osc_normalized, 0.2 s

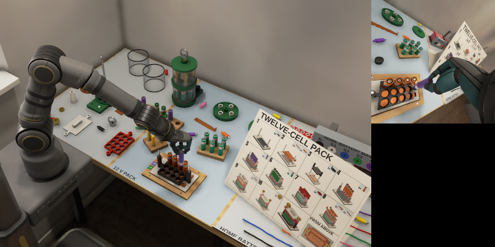R 334 -359 969, 0 0 -100, 71 -71 0, 6, tips 13 26 105, 13 51 106, 6 37 52. Base. Camera -459 -913 2029, 60 40 -69, 56 -83 0

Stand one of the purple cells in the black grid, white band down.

[0.007, -0.005, -0.169, 0.000, 0.000, 0.000, 1.00, 0.000, 0.000, 0.000, 0.000, 0.000, 0.000, 0.000, 0.000, 0.000, 0.000, 0.000, 0.000]
